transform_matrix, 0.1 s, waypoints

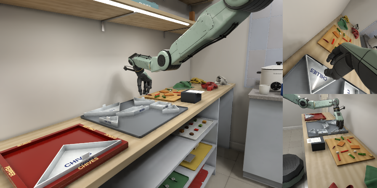R 754 -335 79, 0 11 -99, -2 -99 -11, 27, tips 20 33 149, 31 79 150, 8 79 150, -13 48 80. Base. Camera -2 628 333, 61 -76 -21, -78 -62 -4
matrix: 1.000 -0.017 0.000 0.754 -0.017 -0.994 0.110 -0.335 -0.002 -0.110 -0.994 0.079; gripper: 0.027; thumb: 0.020 0.033 0.149; index: 0.031 0.079 0.150; middle: 0.008 0.079 0.150; ring: -0.013 0.048 0.080
base: 0.000 0.000 0.000

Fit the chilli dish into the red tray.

matrix: 1.000 -0.020 0.005 0.757 -0.020 -0.994 0.105 -0.336 0.003 -0.105 -0.994 0.073; gripper: 0.026; thumb: 0.020 0.034 0.148
base: 0.000 0.000 -0.001
